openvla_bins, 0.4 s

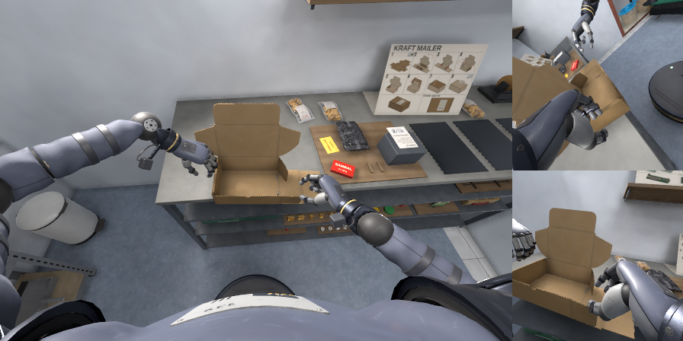R 146 61 625, -57 17 80, 1 -98 21, 16, tips 14 25 124, 15 69 126, 7 43 74, -10 40 66, -21 39 59. L -180 9 673, 0 56 83, -100 -2 1, 28, tips 15 -26 124, 21 -69 126, 4 -68 125, -12 -68 121, -27 -70 109. Base. Head -4 56. Camera 1500, 0 -56 -83

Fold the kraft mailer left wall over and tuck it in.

128 128 128 128 128 128 43 128 128 128 128 128 128 128 128 128 128 128 128 128 128 128 132 129 129 128 127 126 70 128 128 128 128 128 128 128 128 128 128 128 128 128 128 128 128 128 128 128 128
